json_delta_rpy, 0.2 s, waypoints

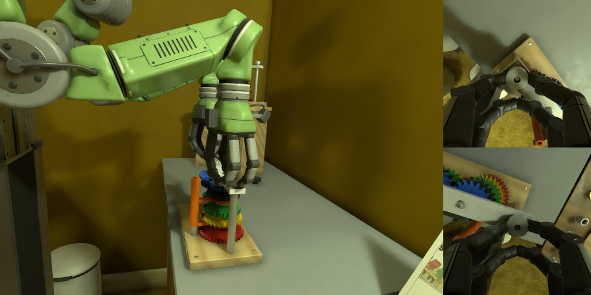R 318 -169 179, 0 0 -100, 27 -96 0, 20, tips 17 -17 145, 18 19 145, -18 4 141, -18 -5 141. L 342 53 178, 0 0 -100, 69 -73 0, 20, tips 20 18 145, 18 -18 145, -18 -4 140, -18 5 140. Base. Camera 146 -605 335, 33 92 -20, 94 -33 5

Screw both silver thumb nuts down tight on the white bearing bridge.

{"right": {"position": {"x": 0.1, "y": 2.7, "z": 1.6}, "rotation": {"roll": 0.1, "pitch": -0.3, "yaw": -9.0}, "grip": 0.05, "thumb": {"thumb_x": 1.4, "thumb_y": 38.6, "thumb_z": -24.8}, "index": {"index_x": -1.0, "index_y": -53.0, "index_z": -41.0}, "middle": {"middle_x": 0.0, "middle_y": -38.0, "middle_z": -32.0}, "ring": {"ring_x": 0.0, "ring_y": 37.7, "ring_z": -30.5}}, "left": {"position": {"x": -0.2, "y": 0.2, "z": -0.1}, "rotation": {"roll": 0.0, "pitch": 0.0, "yaw": -0.5}, "grip": 0.05, "thumb": {"thumb_x": -1.2, "thumb_y": -39.5, "thumb_z": -24.6}, "index": {"index_x": 1.0, "index_y": 53.0, "index_z": -42.0}, "middle": {"middle_x": 0.0, "middle_y": 37.2, "middle_z": -30.3}, "ring": {"ring_x": 0.0, "ring_y": -36.2, "ring_z": -30.0}}, "base": {"forward": -0.1, "left": -0.1, "turn_left": 0.1}}
